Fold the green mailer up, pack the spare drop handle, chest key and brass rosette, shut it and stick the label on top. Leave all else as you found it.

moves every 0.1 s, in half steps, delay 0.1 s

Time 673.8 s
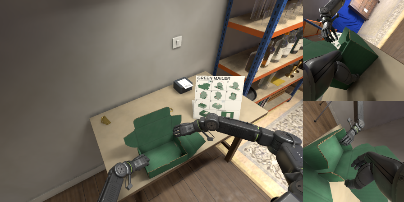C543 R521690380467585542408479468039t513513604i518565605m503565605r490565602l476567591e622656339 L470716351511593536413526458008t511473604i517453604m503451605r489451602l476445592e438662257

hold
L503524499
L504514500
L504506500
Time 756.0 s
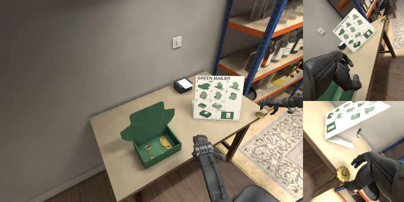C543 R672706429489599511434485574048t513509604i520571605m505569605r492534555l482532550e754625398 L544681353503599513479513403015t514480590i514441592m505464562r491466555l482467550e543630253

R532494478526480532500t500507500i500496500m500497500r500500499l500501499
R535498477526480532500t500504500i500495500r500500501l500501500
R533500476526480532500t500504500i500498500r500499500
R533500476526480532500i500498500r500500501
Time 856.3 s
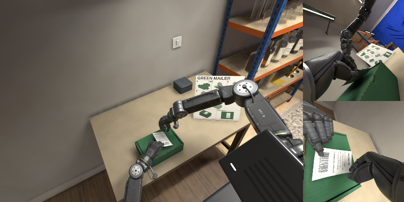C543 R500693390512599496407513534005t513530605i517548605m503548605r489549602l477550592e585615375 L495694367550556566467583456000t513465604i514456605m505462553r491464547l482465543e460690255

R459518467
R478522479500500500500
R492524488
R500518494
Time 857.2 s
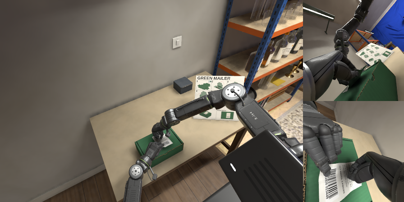C543 R492699383512599496407513534004t513530605i517547605m503548605r489549602l477550592e576618375 L495694366550556566466583455000t513465604i514456605m505462553r491464547l482465543e460690255

Ri501502500 L500498500
hold
hold
Ri500502501
hold
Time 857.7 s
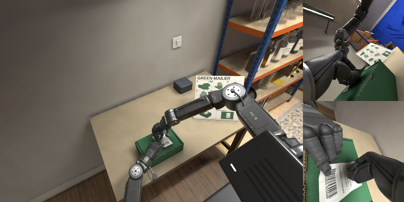C543 R492699383512599496407513534004t513531605i518547605m503548605r489549602l477550592e576618375 L495695366550556566466583455000t513465604i514456605m505462553r491464547l482465543e460690255

hold
L502496501t501495498i501505498
L504494501t500501500i500501500
Ri500503501 L504492501i500499500
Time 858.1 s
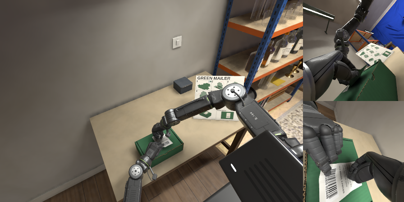C543 R492699383512599496407513534004t513530605i518547605m503548605r489549602l477550592e576618375 L495695366550556566466583455000t513465604i514456605m505462553r491464547l482465543e460690255

L504490501
L504490501t500501500i500499500
L504492501t500499500i500500499
L504492501t500506500i499494500m500500501r500500501l500500501
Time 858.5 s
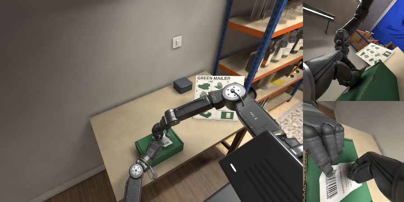C543 R492699383512599496407513534004t513531605i517547605m503548605r489549602l477550592e576618375 L496693367550556566466583455000t513466604i514455605m505462553r491464547l482465543e460690256

L504492501t500510500i499490500m500501504r500501504l500502502
Ri501504502 L504494501t500512500r500501503l501503503
L501496498t499510500i499495500m500501506r500502505l500501503
L494496489t499507500m500500504r500500503l500500502
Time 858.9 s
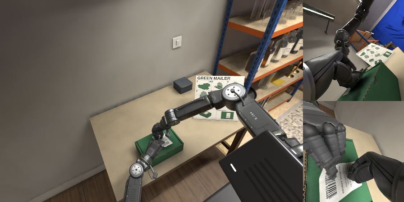C543 R492699383512599496407513534004t513530605i518547605m503548605r489549602l477550592e576618375 L496693367550556566466583455007t513474604i513447605m505463556r491465550l482466545e459690256

L483494476m500499503r500500503l500500502e491496479
L478494468m500499503r500500502e488494470
Ri500504500 L477494465t501500500m500500502e489494468
L484494475t502498500m500500502r500500502l500500501
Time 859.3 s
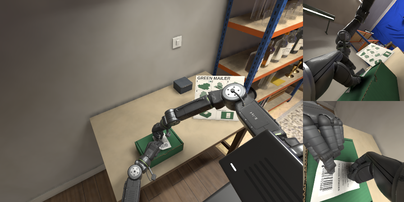C543 R492699383512599495407513534004t513530605i518547606m503548605r489549602l477550592e576618375 L494693365550556566466583455015t511481604i513445605m505463560r491466553l482467548e458689253

Lt503497500l500500501
Lt503496500m500500501r500500501l501500501
Ri500504501 Lt503496500l501500501
Lt503496500
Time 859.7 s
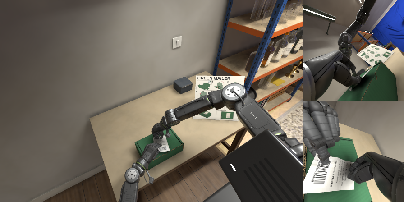C543 R492699383513599495407513534005t513530605i518548605m503548605r489549602l477550592e576618375 L491692362550556566466583455012t511479604i513445605m506463562r491466555l482467549e457688250

Ri499504501 Lt502498500i500502500l500500501
L501500496t501499500i501501500
Lt501495499i501506499m500500499r500500499l500500499
Ri500503502 L500502496t501490497i502510497m500500497r500500497l500500498
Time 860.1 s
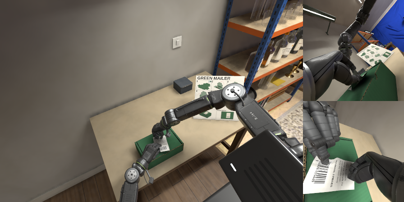C543 R492699383513599495407513534005t513530605i517548605m503548605r489549602l477550592e576618375 L491692362550556566466583455009t513476604i513446605m506463562r492466555l482467550e457688250

L500502496t501493498i501507498l501500498
L500502496t501493498i501506498m500500497l501499498
L500502496t501500500i500499500m500500497r500500498l501499498
Ri501504501 L499502497t501501501i499498501r500500498
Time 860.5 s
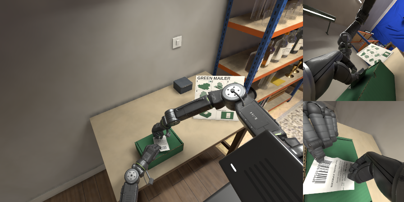C543 R492699383513599495407513534005t513530605i517547606m503548605r489549602l477550592e576618375 L491693361550556566466583455000t512470602i514454603m506463559r492466553l482467547e457689250

L499502497m500500497r500500498l500500498
Li499499501r500499498
L501498498t500498500i500501500m500500499l500500499
Lt500497499i500503499m500500499
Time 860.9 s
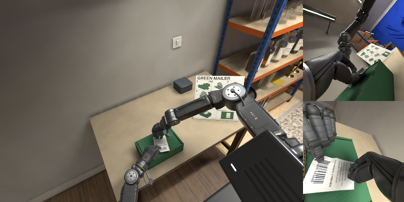C543 R492699383512599495407513534005t513530605i518548606m503548605r489549602l477550592e576618375 L491694361550556566466583455000t513471603i514452604m506463556r492466550l482466545e458689249

Lt500496499i500504499r500499498l500499499
Ri500504500 Lt500498499i500502499m500499498
R503498499 Lt500499500i500500501m500500499
R503488499 Lm500500501r500500501
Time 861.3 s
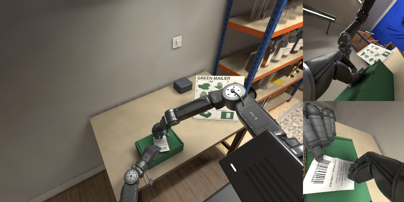C543 R492699383513599496407513534005t513530605i518548605m503548605r489549602l477550592e576618375 L491694361550556566466583455000t513468603i514454604m506463555r492464549l482465544e458689249

R503478499 Ll500501501
R503478499i500500501 Lt500499500i500502499
Ri500497500
hold
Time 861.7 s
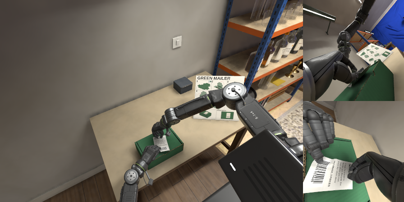C543 R492697383513599496407513534007t513530605i518551606m503548605r489549602l477550592e576617375 L491694361550556566466583455000t513468603i514454605m506463555r492464549l482466545e458689249

Lt501498500i500501500
Lr500501500
Lm500500501
hold
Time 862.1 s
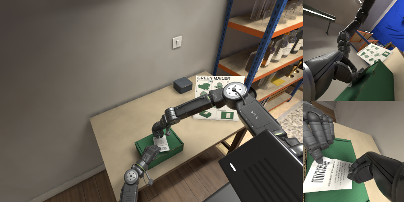C543 R492696383513599495407514534005t513530605i518548606m503548605r489549602l477550592e577617375 L491694361550556566466583455000t512468603i514454604m506463556r492465550l482466545e458689249

L506496500500494500500i501502499
L510496506500486500500
L513496509500478500500i500502499
L517498513500474500500t501497500
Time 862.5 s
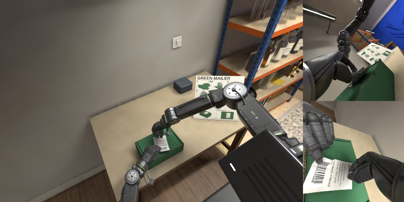C543 R492696383513599495407514534005t513530605i518548606m503548605r489549602l477550592e577617375 L491694361548556567467583454000t512468603i514455604m506463556r492465550l482466545e458689248

L517498513502472501500i500502500
L517498513502472501500t501497499m500500499
L517496513500472500500i501504499r500499499
L520494516500474500500t500497499i500505499l500499499
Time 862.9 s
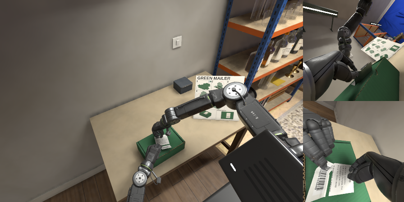C543 R492696383513599495407514534005t513530605i518548606m503548605r489549602l477550592e577617375 L493694364537556574475583450000t513466603i514455605m506463556r492465550l482466545e459690247

L515494512500478500500t501497499i501506498m500500499
Lt501495499i501506498m500500498r500500499
Lt501494498i501507497
Lt500493498i501508497m500499498r500499499l500500499
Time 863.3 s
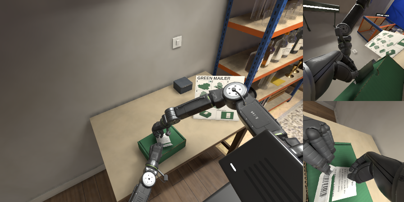C543 R492696383513599495407514534005t513530605i518548606m503548605r489549602l477550592e576617375 L495694366526556578482583447000t513466603i514456604m506463555r492464549l481465544e449683251

hold
Lt501492497r500499499
hold
hold
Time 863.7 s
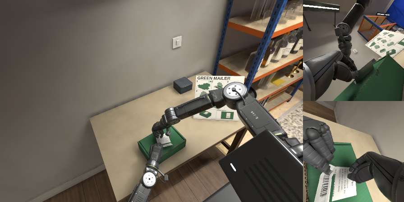C543 R492696383513599496407514534005t513530605i518548606m503548605r489549602l477550592e577617375 L495694366526556578483583446000t513465603i514456604m506462553r492464548l481465543e449682252

L504494500i502509496
hold
hold
R526496506493498506500
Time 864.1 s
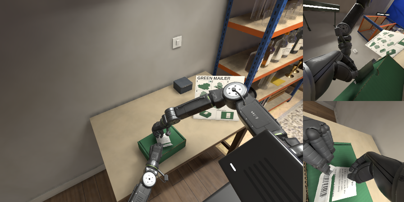C543 R492696383513599495407514534005t513530605i518548606m503548605r489549602l477550592e577617375 L495694366526556578483583446000t513465603i515457604m506462553r492463547l481465543e449682252

R550494510486496514500
R569494516482496519500
R575496516481494521500
R573496515479494520500
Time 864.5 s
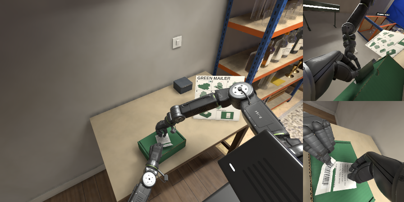C543 R498696384507599489406510532005t513530605i518548606m503548605r489549602l477550592e586619376 L495694366526556578483583446000t513465603i515457604m506462553r492463547l481465543e449682252

R572498515480494518500e588536495 L503494499
R561502513483496517500e569534492
R548510510489496513500e550534492
R530516505493498508500
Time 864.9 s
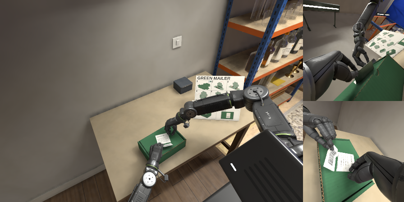C543 R510696387496598479404502528005t513530605i518548606m503548605r489549602l477550592e602624375 L495694366526556578483583446000t513465603i515457604m506462553r492463547l481465543e448682252

R516520502
R507514498
R503506499
L500490504
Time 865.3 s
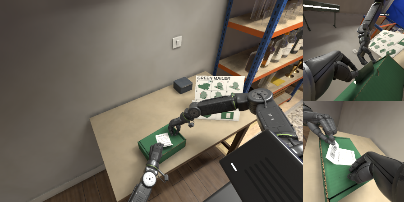C543 R514699388492597475404499527005t513530605i518548606m503548605r489548602l477550592e606628374 L495694366526556578483583446000t513465603i515457604m506462553r492463547l481465543e449682252

L498486510
L495484513
L495484513
L496482511
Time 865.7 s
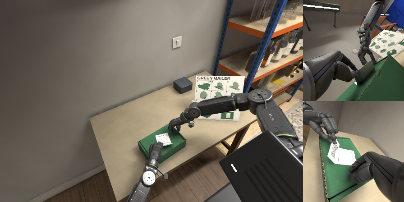C543 R514699388492597476404499527005t513530605i518548606m503548605r490548602l477550592e606628374 L495693367526556578483583446000t513465603i515456604m506462553r492463547l481465543e447681253

L498482510
Rr500500501 L498480510
L498480510
hold
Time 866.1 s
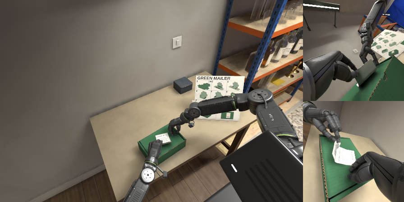C543 R514699388492597476404499527005t513530605i518548606m503548605r490548602l477550592e606628374 L494691369526556578483583446000t514465603i515456605m506462553r492463547l481465543e445679256

hold
L502494501
hold
hold
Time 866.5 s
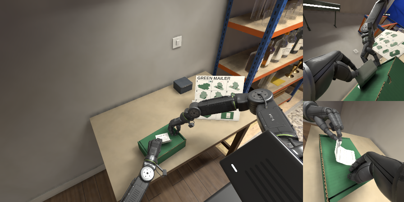C543 R514699388492597476404499527005t513530605i518548606m503548605r490548602l477550592e606628374 L493689370526556578483583446000t515465603i515455605m506462553r492463547l481465543e444677258

L501492503
L500488504
L502486507
L502486507
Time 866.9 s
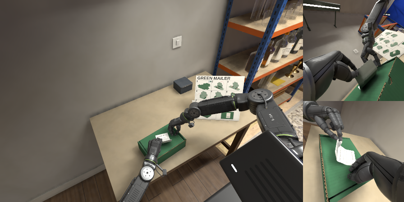C543 R514699388492597476404499527005t513530605i518548606m503548605r490548602l477550592e606628374 L493689370526556578483583446000t515465603i515455605m506462553r492463547l481465543e443676258

L502486507
L502486507
Rr499501501 L502486507
L502488505
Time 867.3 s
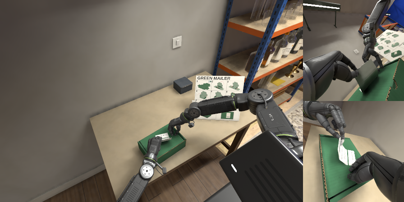C543 R514699388492597476404499527005t513530605i518548606m503548605r490548602l477550592e606628374 L493687372526556578483583446000t514465603i515455605m506462553r492463547l481465543e442674260

L502490505
hold
hold
hold
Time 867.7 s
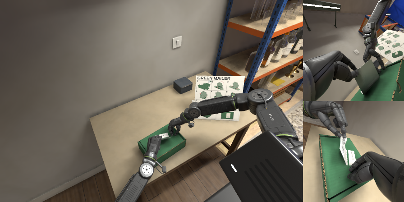C543 R514699388492597476404499527005t513530605i518548606m503548605r489548602l477550592e606628374 L493685372526556578483583446000t514464602i515456605m506462553r492463547l481465543e441673261

L503496499
hold
L503492499
L503490499
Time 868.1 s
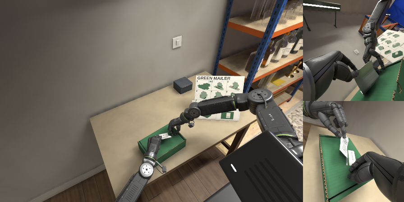C543 R514699388492597476404499527005t513530605i518548606m503548605r489548602l477550592e606628374 L493685372526556578483583446000t513464603i515456604m506462553r492463547l481465543e441673261

L503488497
L503488497
hold
Rr500502502
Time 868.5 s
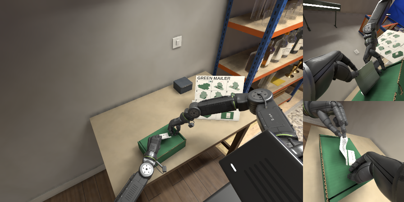C543 R514699388492597476404499527005t513530605i518548606m503548605r489548602l477550592e606628374 L493685372526556578483583446000t513466603i515457604m506462553r492463547l481465543e440672262

hold
hold
R503508497
R503510497r499503501
L501492498
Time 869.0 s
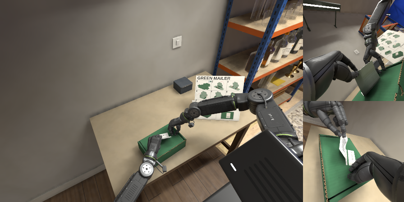C543 R514699388492597476404499527005t513530605i518548606m503548605r490547602l477550592e606628374 L494684372526556578483583446000t513466603i515457604m506462553r492463547l481465543e440672262

L501490498
L501488498
Rr499504502 L501486498t501490496i500507497
L500488500
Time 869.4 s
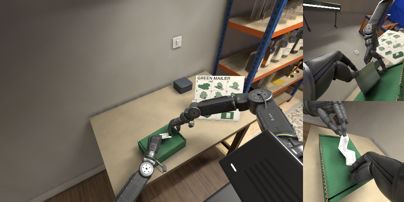C543 R514699388492597476404499527005t513530605i518548606m503548605r490548601l477550592e606628374 L493683372526556579483583447000t513465603i515457604m506462553r492463547l481465543e440672262

L501492503
hold
hold
Rr499504503
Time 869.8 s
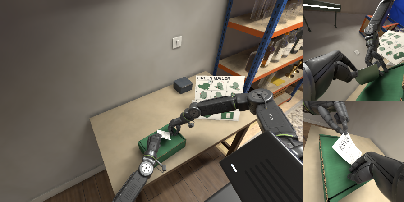C543 R514699388492597476404499527005t513530605i518548606m503548605r490548601l477550592e606628374 L493682373526556579483583447000t512465603i514457604m506462553r492463547l481465543e439671262

hold
Rm500500501
hold
Rr498505503
L500498500
hold
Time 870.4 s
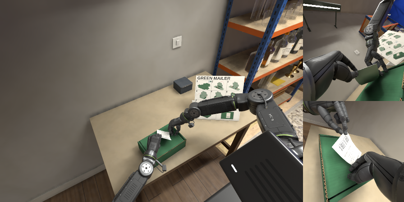C543 R514699388492597476404499527005t513530605i518548606m503548605r490547602l477550592e606628374 L493682373526556578483583447000t512465603i514457604m506462553r492463547l481465543e439671262

Rr499506502
Rm500500499
hold
Rm500501500r499506503
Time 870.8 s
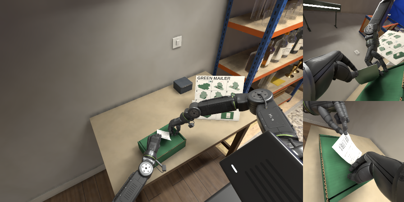C543 R514699388492597476404499527005t513530605i518548606m503548605r489548602l477550592e606628374 L493683373526556578483583447000t512465603i514457604m506462553r492463547l481465543e439671262

Rm500501500
R506500500
R511488504
R513476516502500494500 L502492501
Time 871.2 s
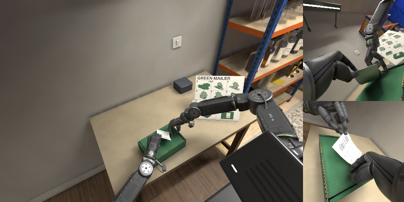C543 R514699388492597476404499527005t513530605i518548606m503548605r489548602l477550592e606628374 L493683373526556578483583447000t512465603i514457604m506462553r492463547l481465543e439671262

R512470530509500488500 L504484500
R507468543518500481500r500498499 L507480498502490501500
R504470551522498476500r501496498 L512484496502478501500
R504476546519498479500r501495498 L518492498500466500500t503492497
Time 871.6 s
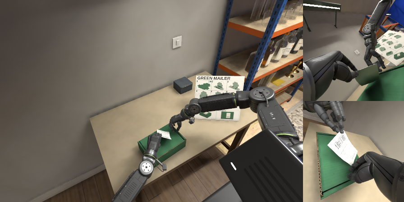C543 R516695393498598480404503527005t513530605i518548606m503548605r488553605l477550592e606625374 L494681373525556579483583446000t512465603i514457604m506462553r492463547l481465543e438669263

R502486529511498487500 L520496499499460502500
R502492511507500494500 L523498500499460502500
R502496501 L524498499499458502500
L524498499500458500500
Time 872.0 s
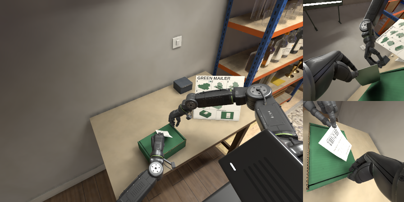C543 R517692400507599488404510527005t513530605i518548606m503548605r489548603l477550592e602621375 L496680373507556583495583444000t513465603i514457604m506462553r492463547l481465543e441671268

L522498498500458500500
L522498500500458500500
L522496500500458500500e577550529
Re494498500 L517496500499466502500e571544521
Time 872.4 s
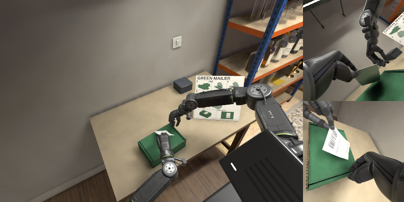C543 R517692400508599489404510527005t513530605i518548606m503548605r489548603l477550592e602621375 L499681373484556581511583445000t513465603i514457604m506462553r492463547l481465543e454681274

L511498498499480502500
hold
hold
hold
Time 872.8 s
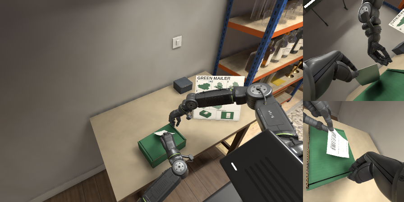C543 R517692400508599489404510527005t513530605i518548606m503548605r489548603l477550592e602620375 L501681373474556578517583446000t513465603i514457604m506462553r492463547l481465543e460684276

L501496498
hold
hold
L500496496
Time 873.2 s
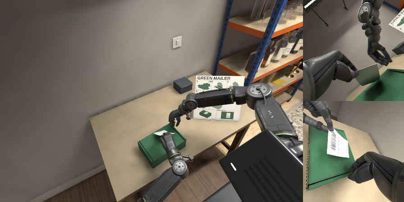C543 R517692400508599489404510527005t513530605i518548606m503548605r489548603l477550592e602620375 L501681374474556578517583446000t513465603i514457604m506462553r492463547l481465543e460684276

hold
hold
hold
L500508494e512512485
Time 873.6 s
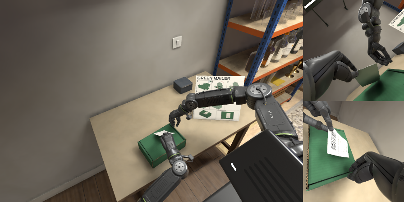C543 R517692400508599489404510527005t513530605i518548606m503548605r489548603l477550592e602620375 L501680373474556578517583446000t513465603i514457604m506462553r492463547l481465543e460684275

L500522489e520522471
L502532484
R496498494 L501532481
R473500486503500499500 L501532481
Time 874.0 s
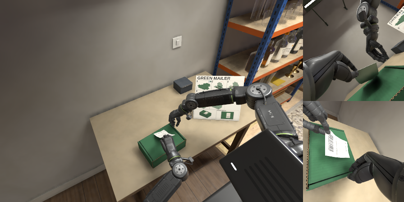C543 R517692400508599489404510527005t513530605i518548606m503548605r489548603l477550592e602620375 L501685372474556578517583446000t513465603i514457604m506462553r492463547l481465543e462687272

R449502476506500496500 L500534483
R431502467507498494500 L499534485
R424504464508498495500 L499532487
R422504464508498495500e415494499 L500530489
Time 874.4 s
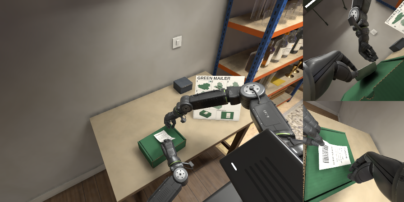C543 R508693396510599492404512526005t513530605i518548606m503548605r489548603l477550592e595619376 L501691369474556578517583446000t513465603i514457604m506462553r492463547l481465543e463689268

R427506466508500495500 L500528489
R448510474 L501518492
R470516482
R489522489
